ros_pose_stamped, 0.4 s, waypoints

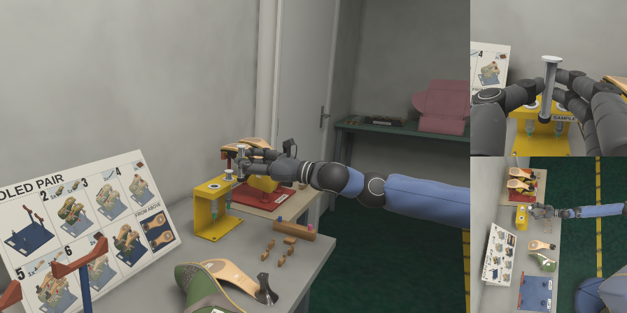R 913 233 1098, 65 76 0, 76 -65 5, 5, tips 0 -15 174, 15 14 177, -15 12 177. Base. Camera -11 377 1380, 95 -12 -28, -12 -99 2
pose: {position: {x: 0.9131, y: 0.2328, z: 1.0977}, orientation: {x: -0.634, y: -0.313, z: -0.649, w: 0.280}}
gripper: {position: 0.0054}
thumb: {thumb_x: 0.0000, thumb_y: -0.0147, thumb_z: 0.1745}
index: {index_x: 0.0152, index_y: 0.0140, index_z: 0.1769}
middle: {middle_x: -0.0152, middle_y: 0.0124, middle_z: 0.1767}
base: {forward: 0.0000, left: 0.0000, turn_left: 0.000}

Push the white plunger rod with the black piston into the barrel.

pose: {position: {x: 0.9366, y: 0.2991, z: 1.0988}, orientation: {x: -0.615, y: -0.347, z: -0.633, w: 0.317}}
gripper: {position: 0.0000}
thumb: {thumb_x: 0.0000, thumb_y: 0.0000, thumb_z: 0.1680}
index: {index_x: 0.0152, index_y: 0.0008, index_z: 0.1708}
middle: {middle_x: -0.0152, middle_y: -0.0016, middle_z: 0.1708}
base: {forward: 0.0002, left: -0.0001, turn_left: 0.000}
